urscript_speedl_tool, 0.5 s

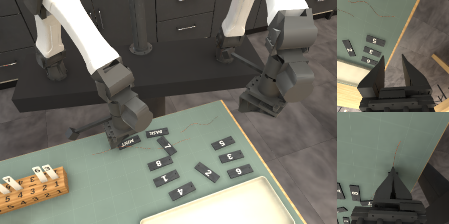R -165 645 425, -1 100 1, -46 -1 89, 0. L 210 538 490, -1 100 1, 66 -1 75, 40. Camera 666, 0 76 65, 100 0 0

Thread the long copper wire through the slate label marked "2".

speedl(in_tool([0.005, 0.003, 0.006, 0.00, 0.00, 0.01]), a=5) # right
rq_move(204) # right
speedl(in_tool([0.000, 0.000, 0.000, 0.00, 0.00, 0.00]), a=5) # left
rq_move(119) # left
